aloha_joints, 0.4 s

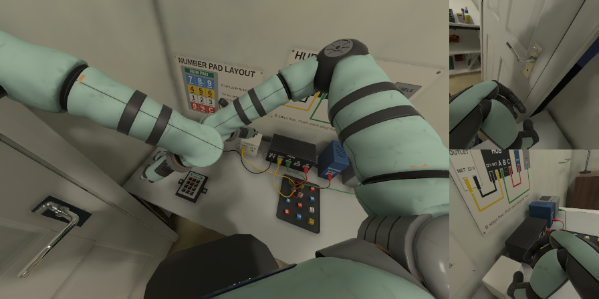R joints 104 41 -110 107 118 -128 -89, 495 -210 221, 72 -25 -64, -45 -88 -17, 11, tips 14 23 91, 14 57 92, 5 36 62. L joints 120 24 -105 115 147 -128 -51, 381 105 277, 76 36 -54, 59 -72 36, 5, tips 14 -27 90, 15 -52 92, 5 -36 62. Torso joints 297. Base. Head -15 47. Camera 108 -21 621, 60 -18 -78, -26 -97 2
[2.099, 0.426, -1.836, 2.003, 2.568, -2.236, -0.895, 0.06, 0.014, -0.027, 0.090, 0.015, -0.052, 0.092, 0.005, -0.036, 0.062, 1.815, 0.712, -1.915, 1.875, 2.051, -2.227, -1.557, 0.14, 0.014, 0.023, 0.091, 0.014, 0.057, 0.092, 0.005, 0.036, 0.062, 0.297, 0.000, 0.000, 0.000, -0.261, 0.818]

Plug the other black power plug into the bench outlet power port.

[2.099, 0.426, -1.836, 2.003, 2.568, -2.236, -0.895, 0.07, 0.014, -0.026, 0.090, 0.015, -0.053, 0.092, 0.005, -0.036, 0.062, 1.707, 0.751, -1.863, 1.939, 1.746, -2.200, -1.698, 0.16, 0.014, 0.021, 0.091, 0.014, 0.057, 0.092, 0.005, 0.036, 0.062, 0.297, 0.000, 0.000, 0.001, -0.260, 0.818]
